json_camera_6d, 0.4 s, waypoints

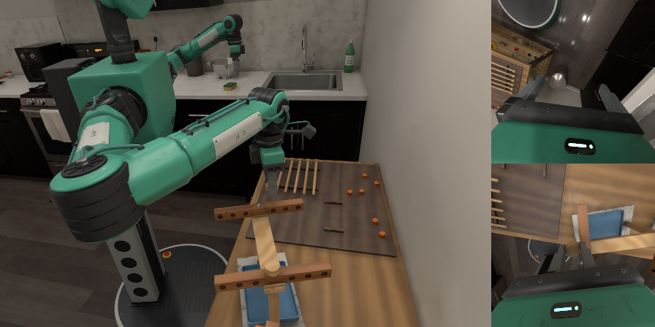R 63 55 735, 8 86 51, 12 50 -86, 29. L -42 -448 1428, 7 86 50, -1 -51 86, 110. Base. Camera 1504, -8 -86 -51
{"right": {"position": [0.063, 0.055, 0.735], "rotation": [0.989, -0.133, 0.060, 0.119, 0.498, -0.859], "gripper": 0.029}, "left": {"position": [-0.042, -0.448, 1.428], "rotation": [-0.997, 0.071, 0.024, -0.015, -0.505, 0.863], "gripper": 0.110}, "base": [0.000, 0.000, 0.000]}

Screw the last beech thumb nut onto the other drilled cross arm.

{"right": {"position": [0.014, 0.063, 0.712], "rotation": [0.887, -0.291, 0.359, 0.456, 0.421, -0.784], "gripper": 0.000}, "left": {"position": [-0.042, -0.448, 1.428], "rotation": [-0.997, 0.072, 0.025, -0.015, -0.505, 0.863], "gripper": 0.110}, "base": [0.000, 0.000, 0.000]}
